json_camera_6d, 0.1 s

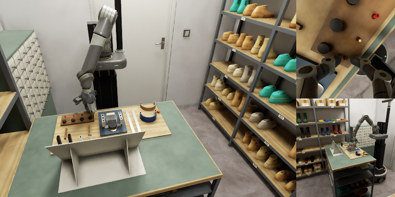R -411 92 1322, -8 81 58, -70 -46 54, 20, tips 0 -22 176, 30 124 157, 0 21 178, -30 123 158. Base. Camera 858, 4 -84 -55
{"arm": {"position": [-0.411, 0.092, 1.322], "rotation": [-0.705, 0.361, -0.610, -0.704, -0.457, 0.543], "gripper": 0.020, "thumb": [0.000, -0.022, 0.176], "index": [0.030, 0.124, 0.157], "middle": [0.000, 0.021, 0.178], "ring": [-0.030, 0.123, 0.158]}, "base": [0.000, 0.000, 0.000]}

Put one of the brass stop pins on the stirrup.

{"arm": {"position": [-0.411, 0.093, 1.323], "rotation": [-0.705, 0.361, -0.610, -0.704, -0.459, 0.542], "gripper": 0.010, "thumb": [0.000, -0.018, 0.176], "index": [0.030, 0.125, 0.157], "middle": [0.000, 0.016, 0.178], "ring": [-0.030, 0.125, 0.157]}, "base": [0.000, 0.000, 0.000]}
